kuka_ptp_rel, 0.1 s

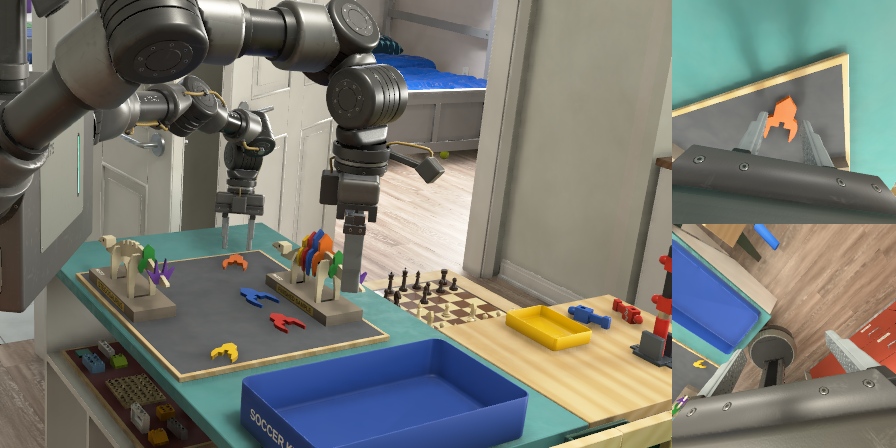R joints 136 20 -131 83 -75 45 143, 566 -263 1164, 0 0 -100, 0 -100 0, 110. L joints 82 71 -132 33 -64 50 -28, 313 773 811, 1 -24 -97, 100 5 0, 45. Torso joints 715. Camera 549 -1401 1577, 0 95 -30, 100 3 9

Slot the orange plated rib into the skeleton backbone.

R: PTP_REL {A1 -0.02, A2 -0.04, A3 -0.03, A4 -0.07, A5 0.00, A6 0.03, A7 -0.05}
L: PTP_REL {A1 -1.07, A2 -0.23, A3 0.37, A4 -0.31, A5 0.85, A6 0.42, A7 0.72}
